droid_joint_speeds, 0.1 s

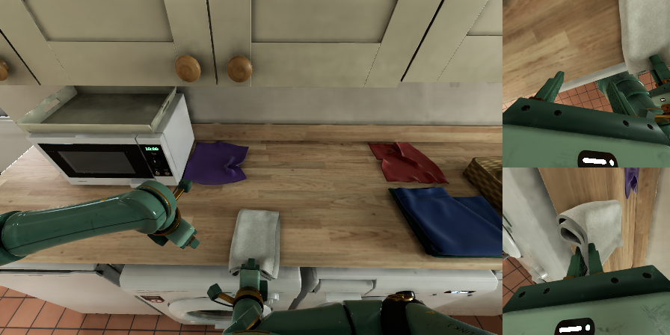R joints 26 10 -97 91 4 -107 46, 322 0 939, 81 -5 -58, 58 -3 81, 10. L joints 51 48 -78 126 78 -106 74, 357 181 1069, 24 0 -97, -56 -82 -14, 80. Torso joints 544. Base. Head 0 46. Camera 99 0 1583, 70 0 -72, 0 -100 0

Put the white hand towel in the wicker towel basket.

[0.65, -0.15, -0.77, 0.01, 0.86, -0.40, 0.83, 0.95, 0.00, -0.01, 0.00, -0.01, 0.01, 0.00, -0.01, 0.28, -0.001, 0.000, 0.000, 0.00, 0.00, 0.00]
